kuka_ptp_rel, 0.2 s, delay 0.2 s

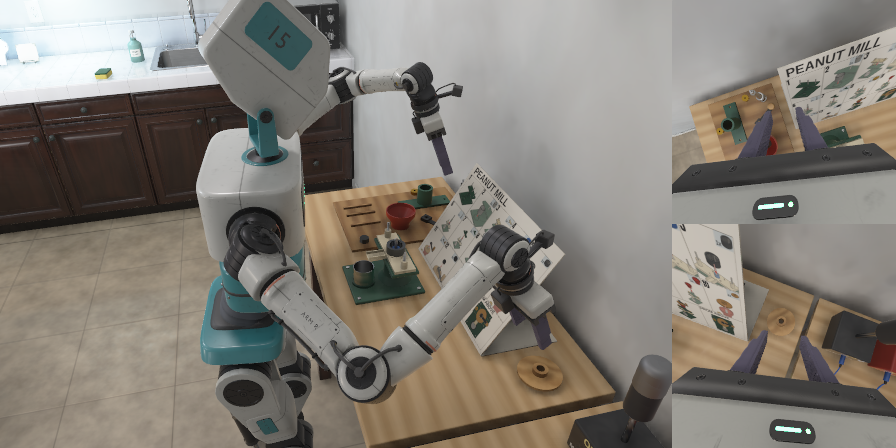R joints 62 51 -33 93 -112 99 6, 573 -333 181, 39 16 -91, 36 -93 0, 60. L joints 108 44 -84 99 -90 94 53, 530 205 262, 35 -2 -94, -4 -100 1, 44. Torso joints 392. Base. Camera 171 -1033 924, 4 83 -56, 100 -7 -3

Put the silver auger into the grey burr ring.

L: PTP_REL {A1 -1.21, A2 0.04, A3 0.10, A4 -7.64, A5 -0.96, A6 -1.83, A7 -9.89}
